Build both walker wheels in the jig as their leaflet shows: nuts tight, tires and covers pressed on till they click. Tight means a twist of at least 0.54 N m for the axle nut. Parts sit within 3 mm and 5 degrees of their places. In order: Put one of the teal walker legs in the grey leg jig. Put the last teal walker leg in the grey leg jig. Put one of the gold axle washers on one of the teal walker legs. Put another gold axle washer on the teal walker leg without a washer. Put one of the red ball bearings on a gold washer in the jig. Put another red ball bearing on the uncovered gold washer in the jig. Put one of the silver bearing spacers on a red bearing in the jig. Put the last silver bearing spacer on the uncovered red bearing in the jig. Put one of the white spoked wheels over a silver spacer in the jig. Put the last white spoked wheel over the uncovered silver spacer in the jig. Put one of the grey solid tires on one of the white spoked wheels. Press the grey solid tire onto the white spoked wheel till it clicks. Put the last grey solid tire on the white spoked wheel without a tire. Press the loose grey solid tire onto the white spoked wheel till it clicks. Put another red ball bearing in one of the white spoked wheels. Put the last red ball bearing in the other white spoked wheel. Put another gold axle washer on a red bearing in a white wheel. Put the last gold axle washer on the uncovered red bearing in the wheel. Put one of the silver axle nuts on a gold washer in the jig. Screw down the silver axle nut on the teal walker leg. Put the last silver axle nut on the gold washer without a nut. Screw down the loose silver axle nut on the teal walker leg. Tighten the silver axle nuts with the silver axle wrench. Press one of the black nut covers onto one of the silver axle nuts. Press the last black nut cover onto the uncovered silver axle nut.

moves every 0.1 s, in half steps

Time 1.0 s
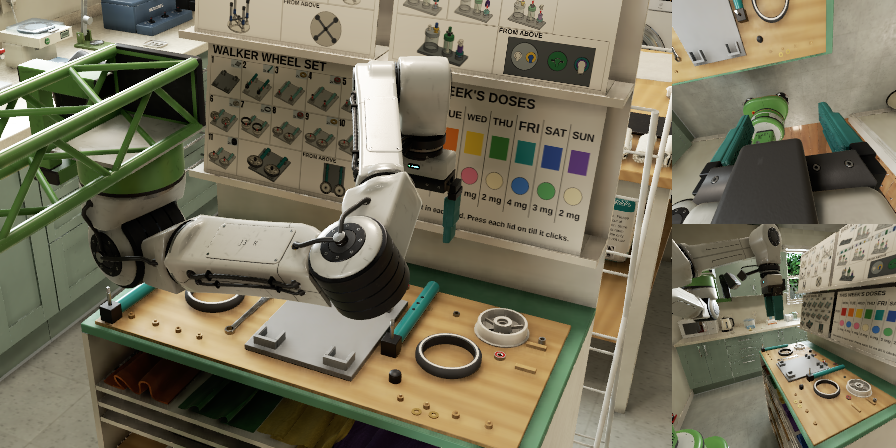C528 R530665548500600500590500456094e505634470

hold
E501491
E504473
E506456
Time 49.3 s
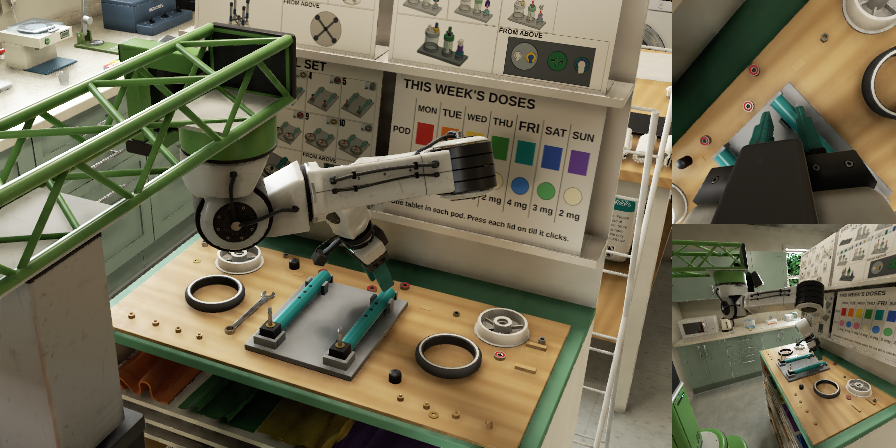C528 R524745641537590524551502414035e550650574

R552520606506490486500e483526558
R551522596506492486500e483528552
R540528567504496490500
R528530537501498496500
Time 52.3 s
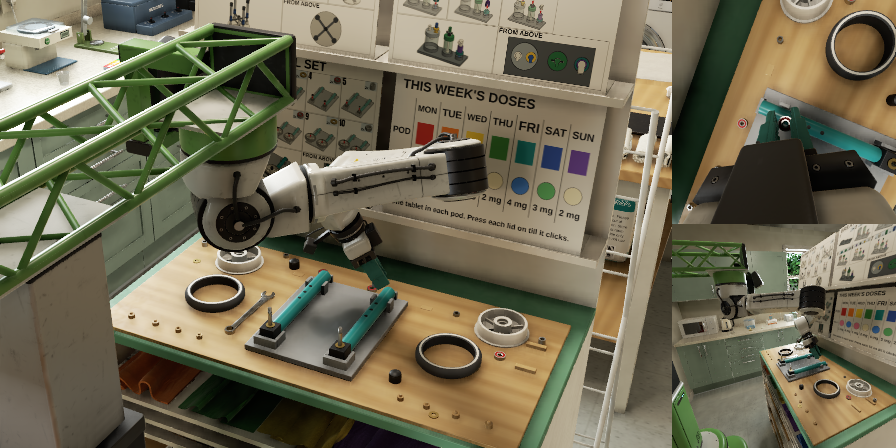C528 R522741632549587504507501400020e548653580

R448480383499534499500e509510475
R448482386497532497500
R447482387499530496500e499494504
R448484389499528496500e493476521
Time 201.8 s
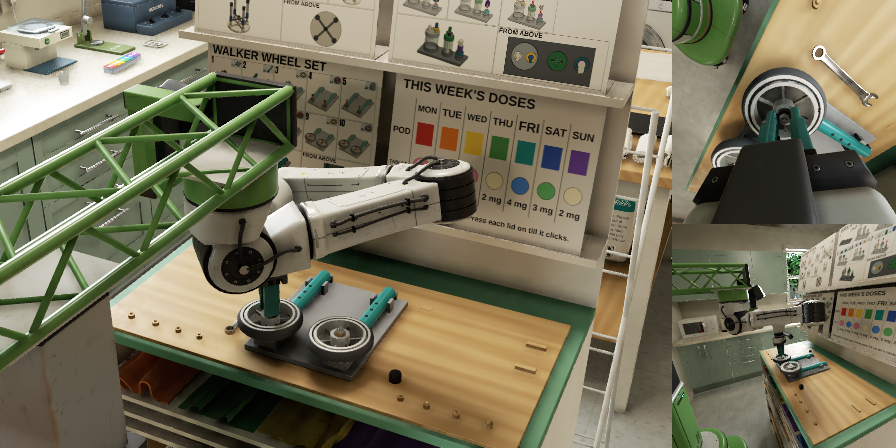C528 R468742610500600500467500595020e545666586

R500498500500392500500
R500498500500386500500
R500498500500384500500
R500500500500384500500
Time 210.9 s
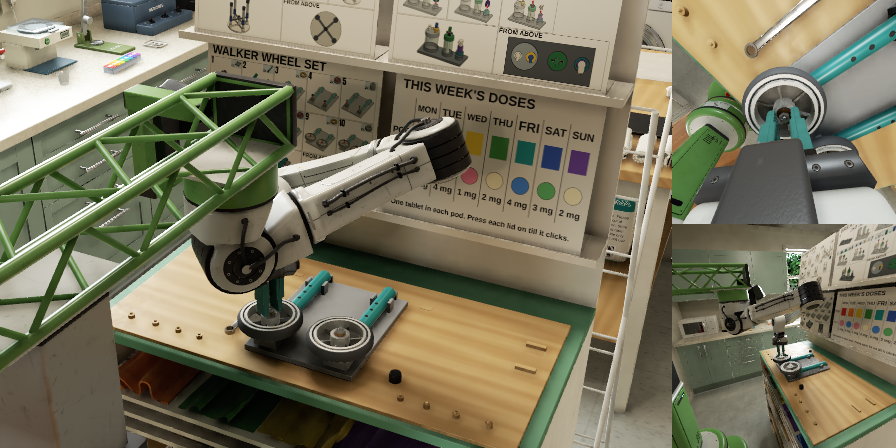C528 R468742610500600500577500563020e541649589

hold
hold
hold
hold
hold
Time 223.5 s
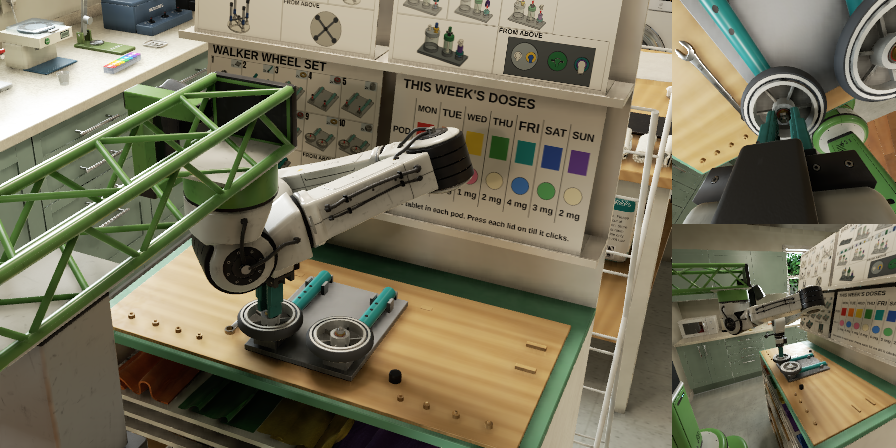C528 R468743609500600500574501433020e542653588

R500500500499384499500
R500498500500384500500
R500498500500384500500
R500500500500388500500
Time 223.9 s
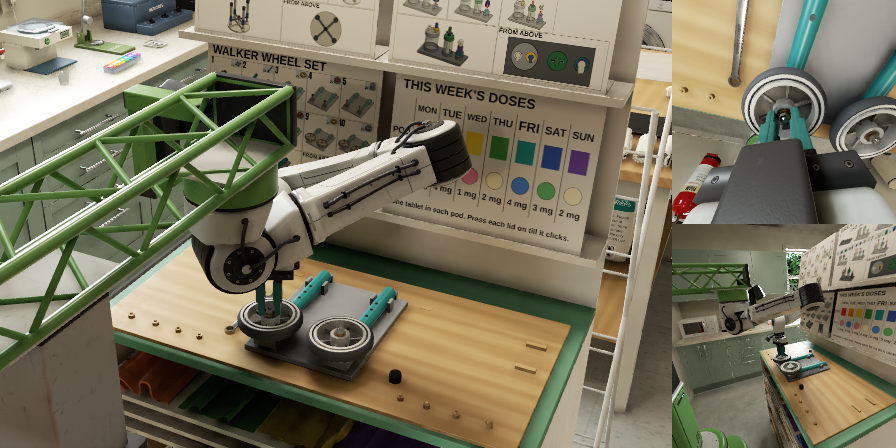C528 R468743610500600500599500512020e541650589

R500500500500402500500
R501500499500424500480
R499498499500456500500
hold
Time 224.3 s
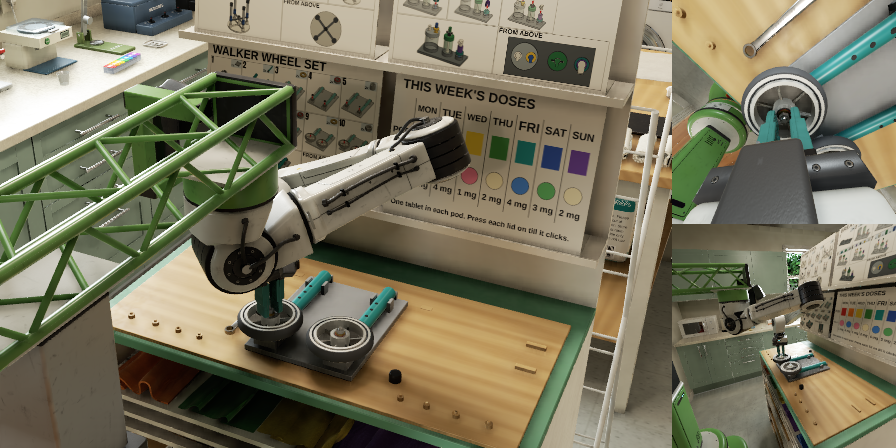C528 R468743609500600500578500562020e540649589

R500500500
hold
R500500500500500500500
hold
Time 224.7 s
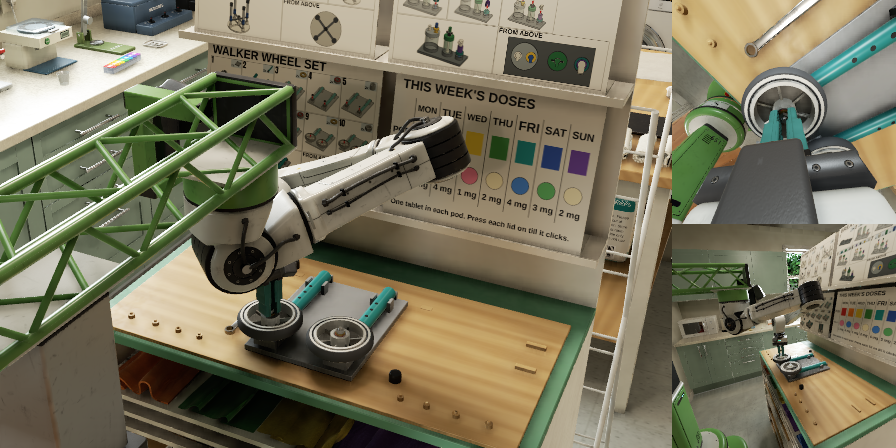C528 R468743610500600500578500563012e540649589

hold
R500500500500524500500
R500500500500554500500
R500500500500582500500
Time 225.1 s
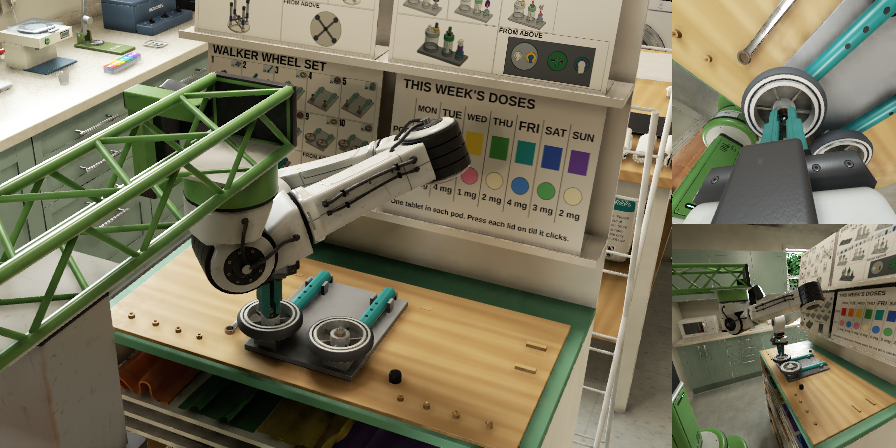C528 R468743610500600500591500541012e541649589

R500500500500600500500
R500500500500608500500
R500500500500612500500
R500500500500612500500
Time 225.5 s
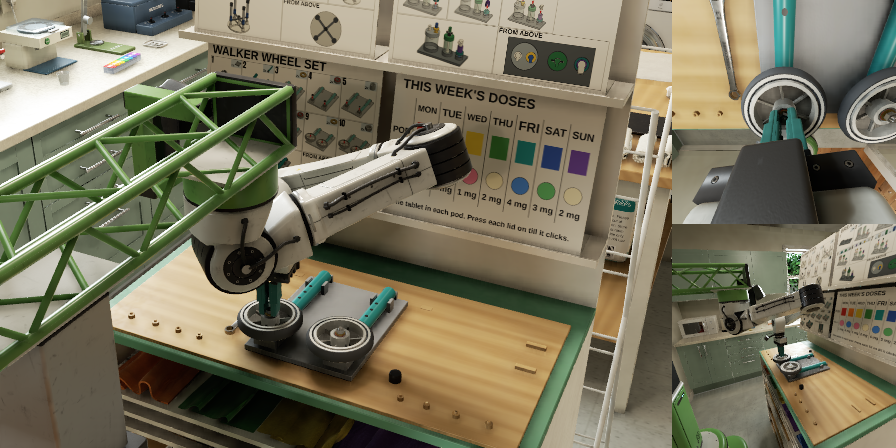C528 R468743610500600500593500464012e541652589

R500500500500612500500
R500500500500612500500
R500500500500612500500
R500500500500612500500
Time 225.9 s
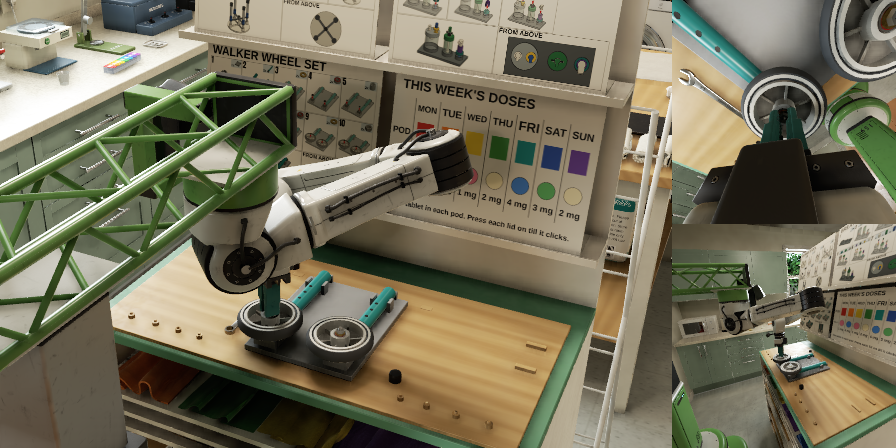C528 R468743610500600500537500407012e542654589

R500500500501612501500
R500500500501612501500
R500500500500610500500
R500500500500610500500
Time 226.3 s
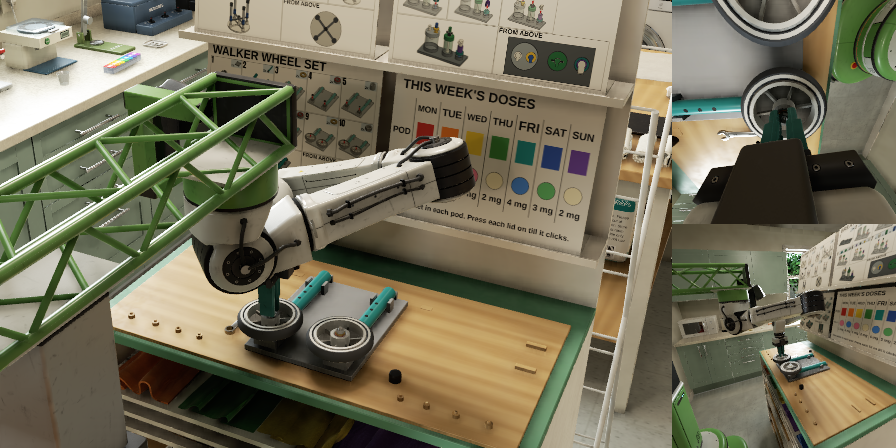C528 R468743610500600500467500405012e543657588

R500500500500612500500
R500500500500612500500
R500500500500612500500
R500500500501612499500
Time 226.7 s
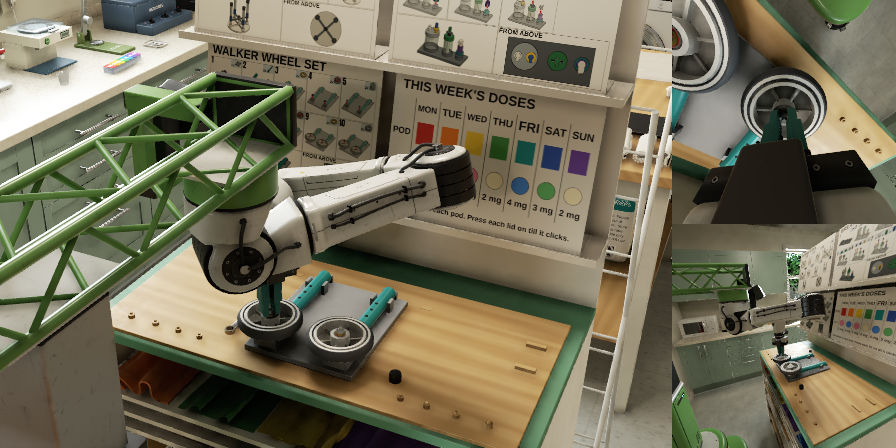C528 R468743610500600500405500469012e544660587

R500500500501608499500
R500500500500588500500
R500500500500566500500
R500500500500546500500
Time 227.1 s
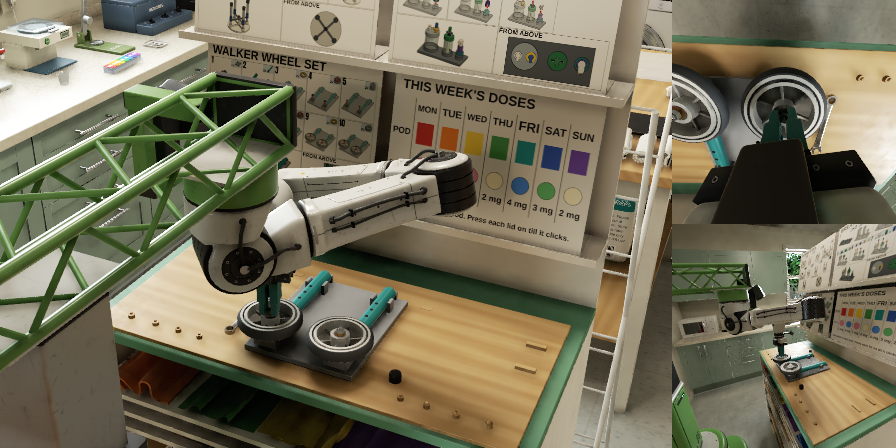C528 R468743610500600500404500527012e545663587

R500500500500530500500
R500500500500516500500
hold
hold
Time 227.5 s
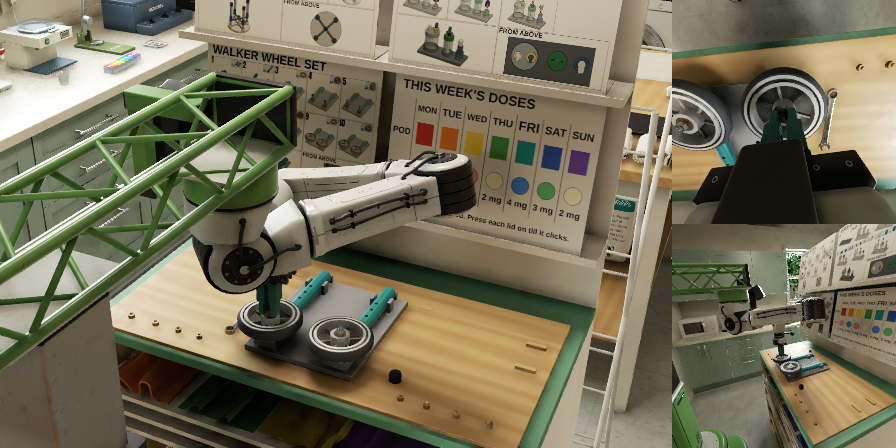C528 R468743610500600500407500536012e545664586

R500500500501502499515
R500500500501502499508
hold
hold
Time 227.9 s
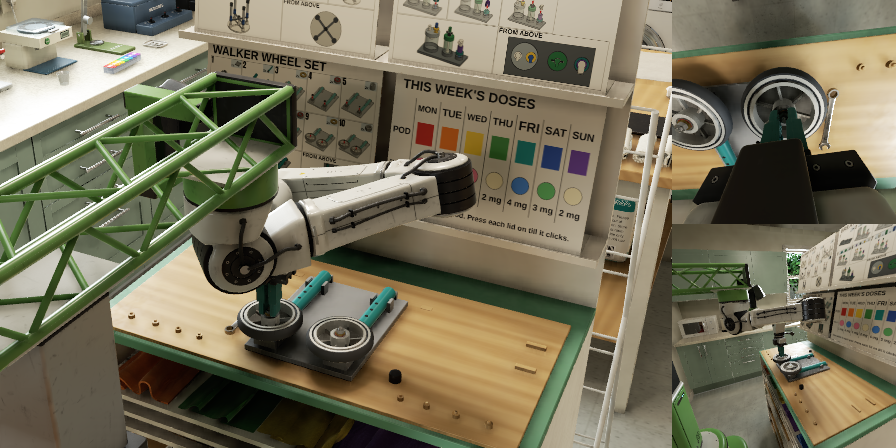C528 R468743610500600500407500536016e545664587

hold
hold
hold
hold
R499472501
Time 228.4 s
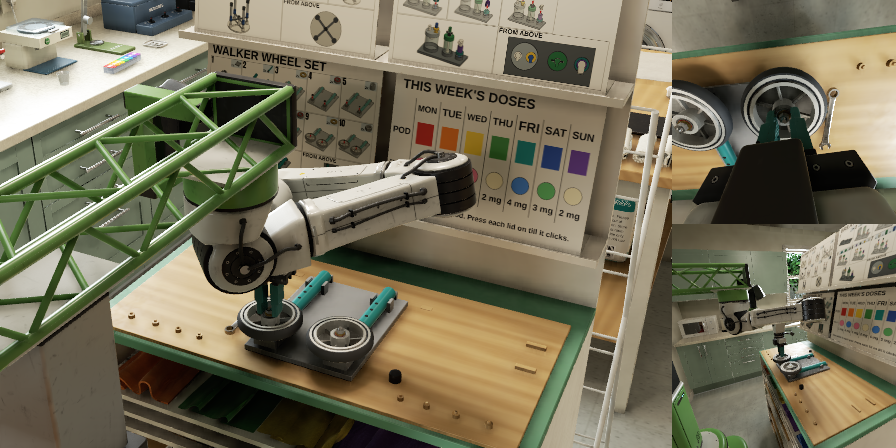C528 R468743610500600500407500537020e545664587

R496450510500500500505
R485458545500504500500
R474482583500508500500
R465508605499510501500
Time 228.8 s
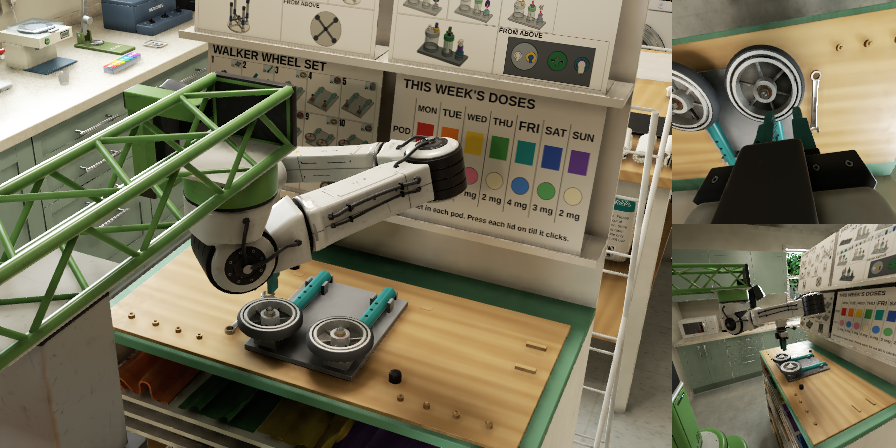C528 R465736619501600500408500539025e541659592

R464528610500510503500
R467554598501508501500
R474568580501506499500
R485568548501504499500
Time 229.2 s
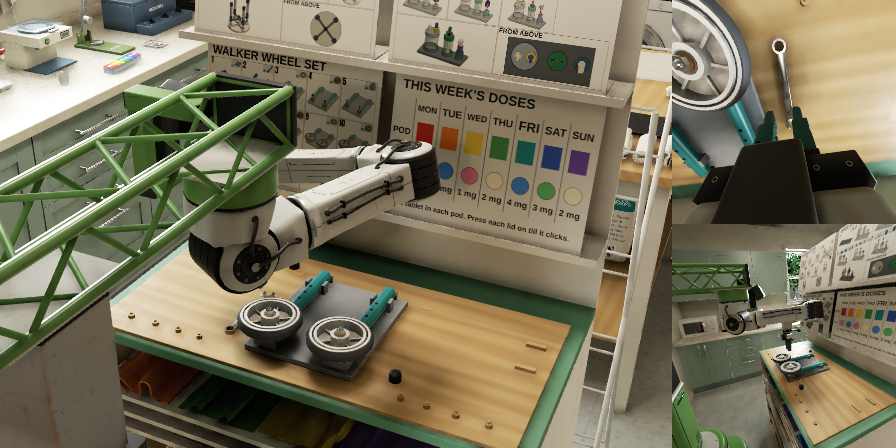C528 R458747641500600500411500545025e532667607

R493556518
R499534501
hold
hold
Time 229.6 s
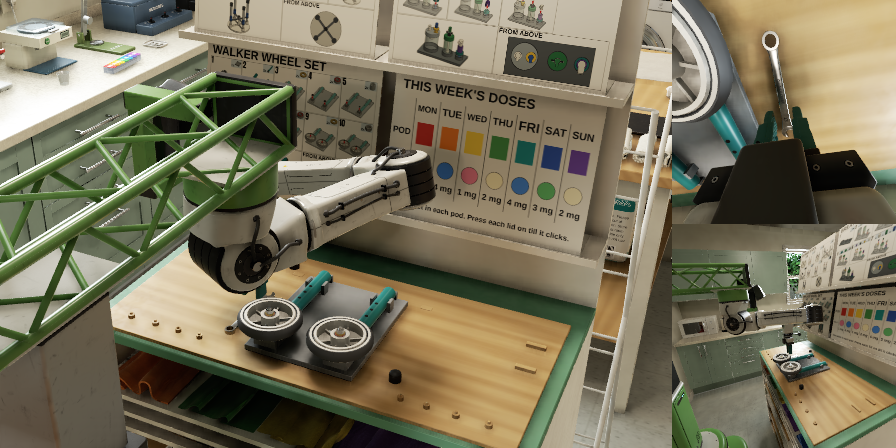C528 R458753642500600500411500545025e530672610

R500498500
R500502500
R500520500
R499540499
R499544499
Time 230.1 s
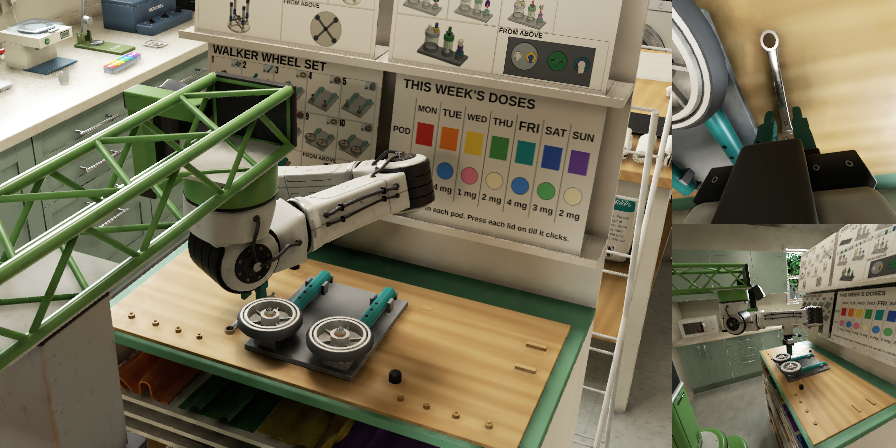C528 R457757642500600500411500545025e530675610

R500536500500500500475
R501522499
hold
R500500500
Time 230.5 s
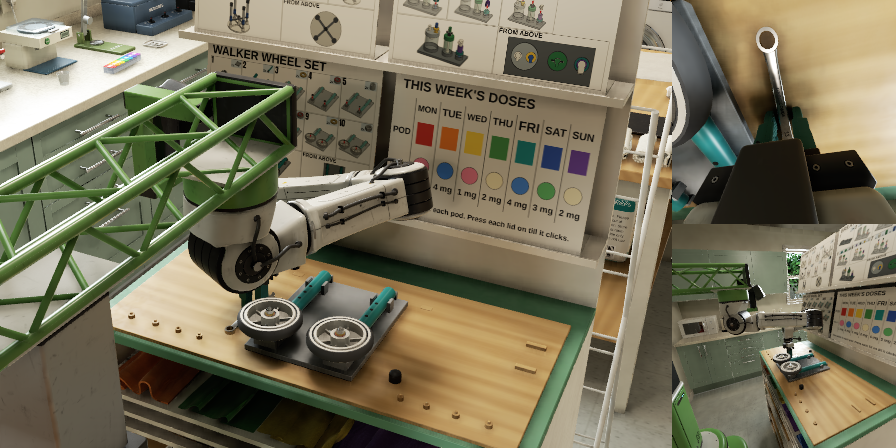C528 R458763641500600500411500545025e530678610

hold
hold
hold
hold
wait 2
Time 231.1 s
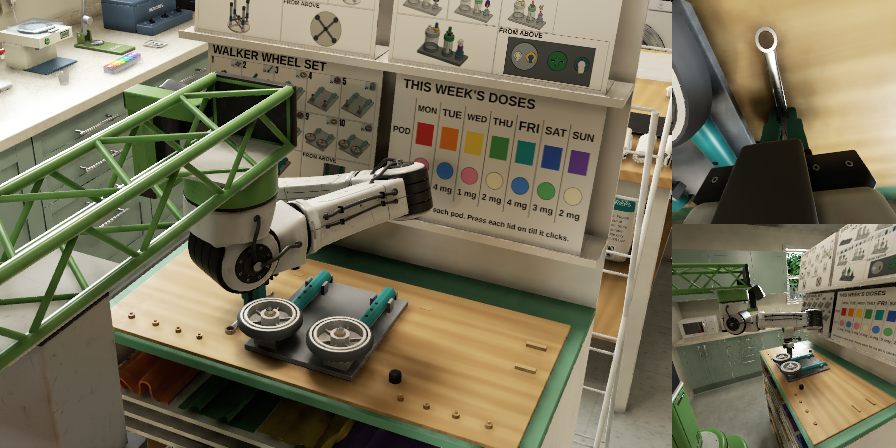C528 R458763642500600500411500545013e530678610

R500474500
R500444500
R501412499500498500500
R503396497500492500500
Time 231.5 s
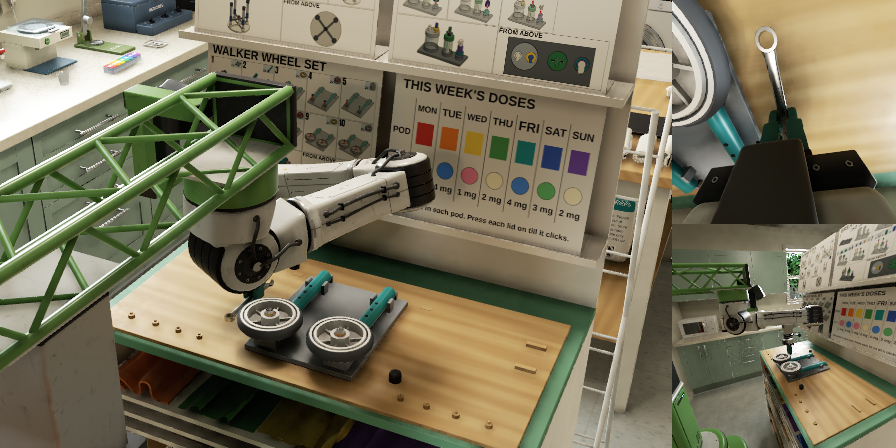C528 R458752642500600501411500545013e531671609

R509406492500464500500
R514432489499432501500
R520462486497416500500
R521482485500412500500
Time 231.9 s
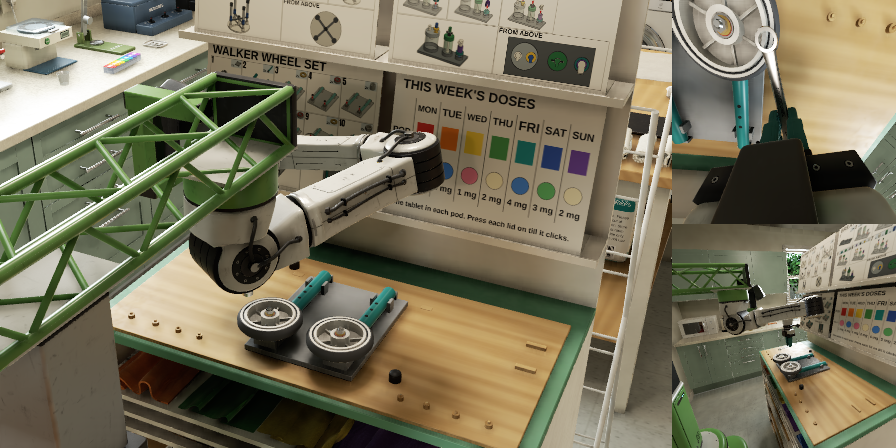C528 R460737640500600500400500505013e534662605

R520494483500412500500
R522498485500412500500
R520502486500412500500
R522504485500412500500e516512476
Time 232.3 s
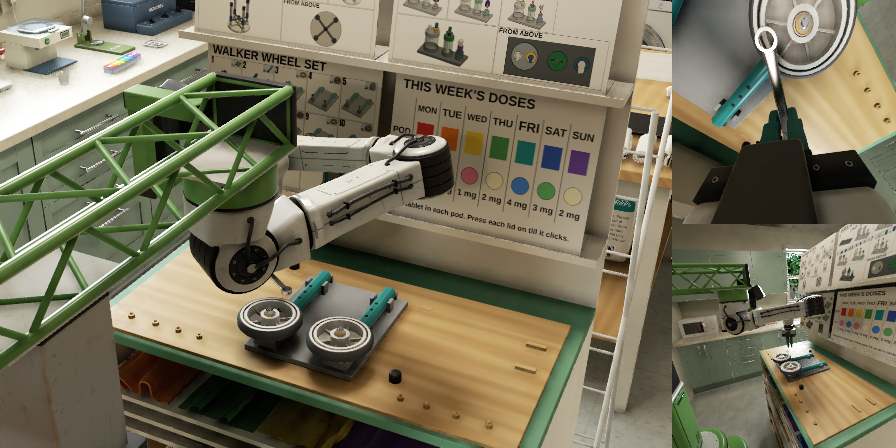C528 R465737636500600500417500444013e537662599

R520506483499412501500
R521506485499412501500
R522506485500410500500
R521506485500410500500
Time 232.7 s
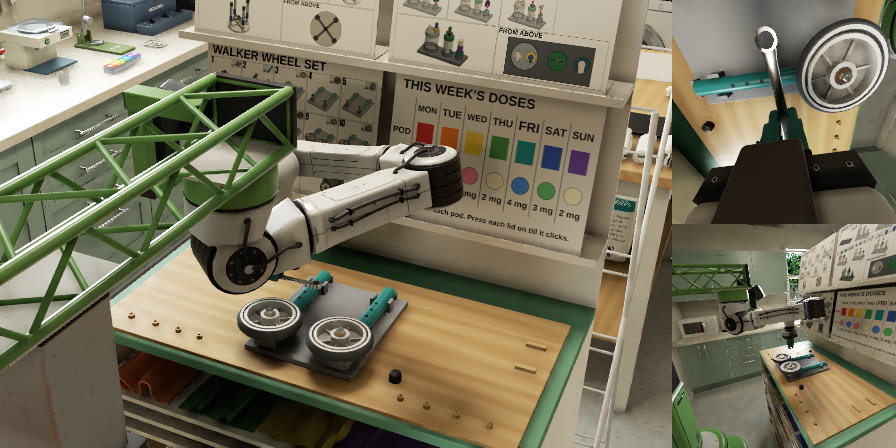C528 R469738633499600500468499405013e541664594

R520506483500412500500
R522506485500412500500
R522506485500412500500
R521506485500412500500
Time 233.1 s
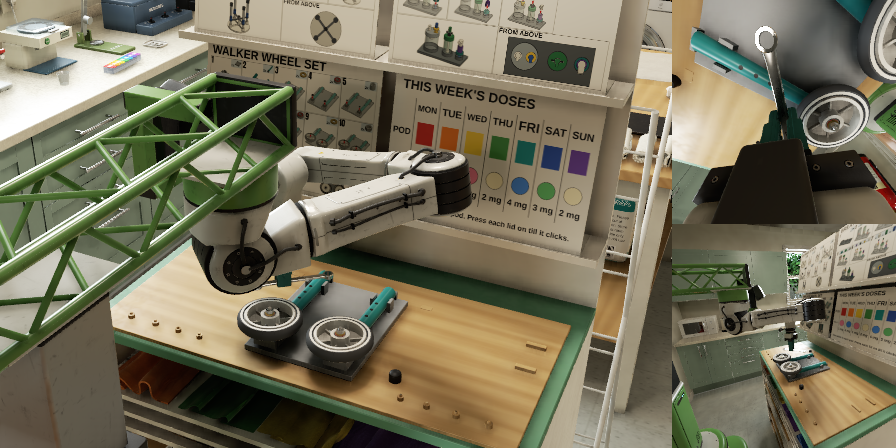C528 R474739630499600499532500405013e544664589

R519506485500416500500
R517506486499424501500
R513504490499444501500
R509502495500464500500
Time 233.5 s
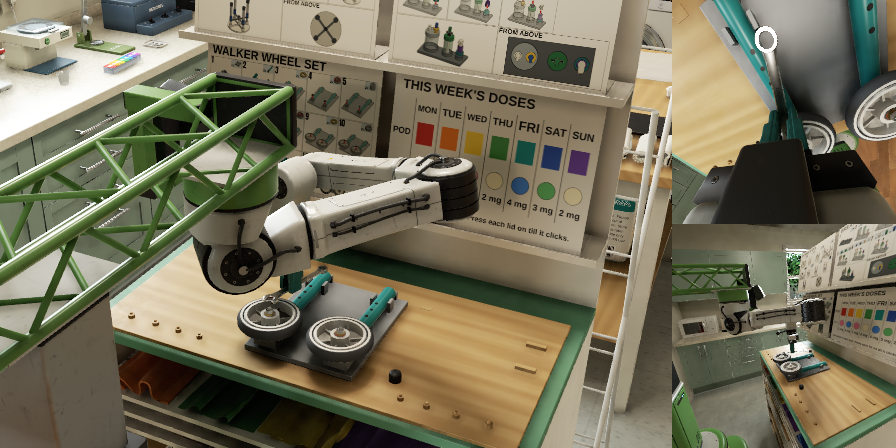C528 R478741627499600499576500435013e546665584

R503500497500482500500
R501498499500494500500
R500498500
hold
R500500500
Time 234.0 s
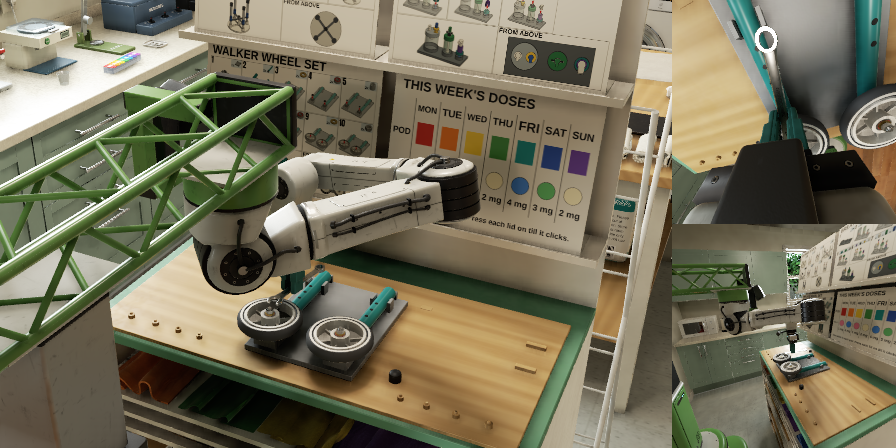C528 R478741627499600499581500442013e546665583

R500504500500498500500
R497508500
R497510500
R497508497
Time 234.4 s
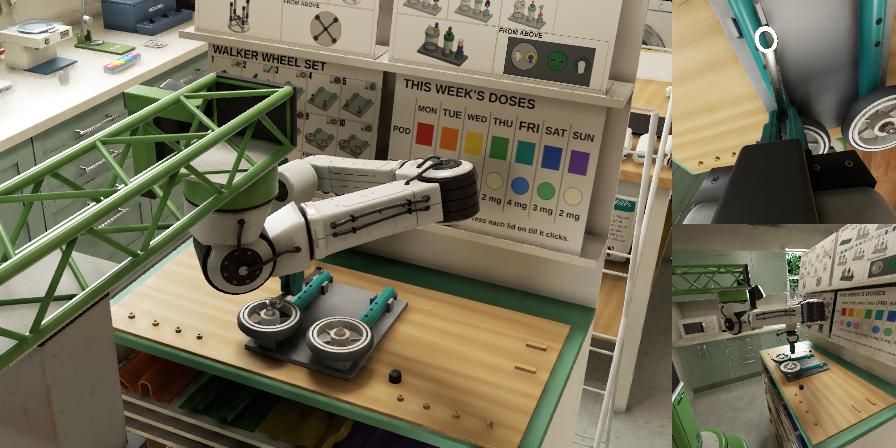C528 R478743627499600499582500442013e546666584

R499504493
R499500493
R499498496
hold
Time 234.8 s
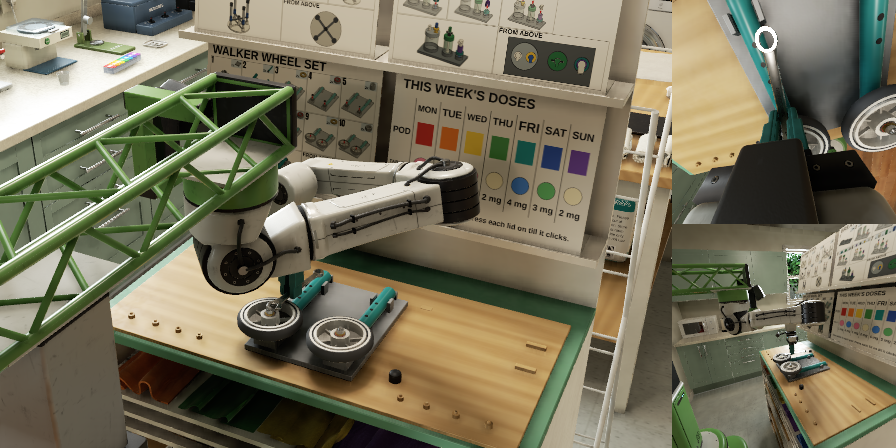C528 R478743626499600499582500442013e546666584

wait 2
R500500497
R499500496
R497500494
R496498493
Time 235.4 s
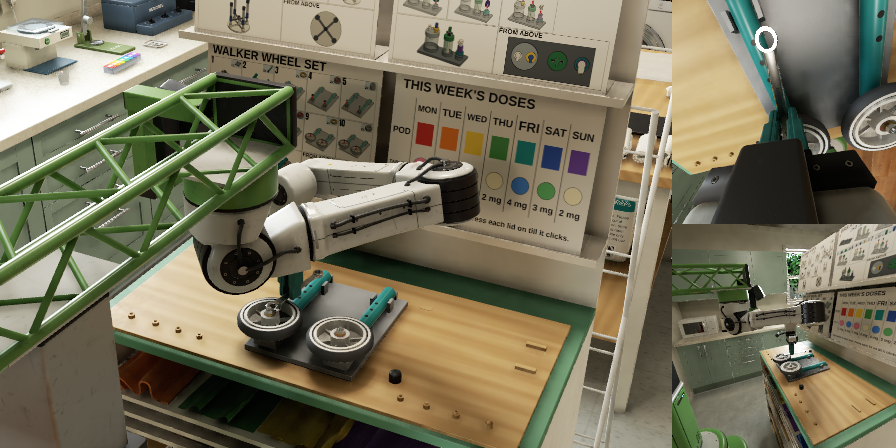C528 R477743625499600499582500442013e546666584

R497498491
R497498489
R496500487
R496500487
